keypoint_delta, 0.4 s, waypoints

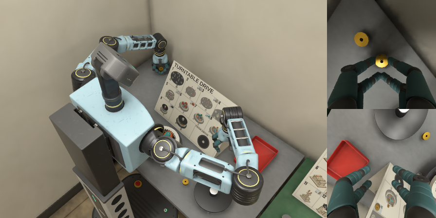R 223 1159 692, 0 100 0, -100 0 -2, 46, tips 19 -31 131, 19 31 131, -19 31 131, -19 -31 131. L -64 1284 1286, 0 100 0, 100 0 2, 21, tips 18 19 130, 19 -18 131, -19 -7 127, -19 5 126. Base. Camera 1310, -3 79 61, 100 4 0

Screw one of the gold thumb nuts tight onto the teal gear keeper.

R500500500496500500505500500i500500500m500500500r500500500 L522352437483500490515499508t500486495i500523490m500510495r500491495 B500500500
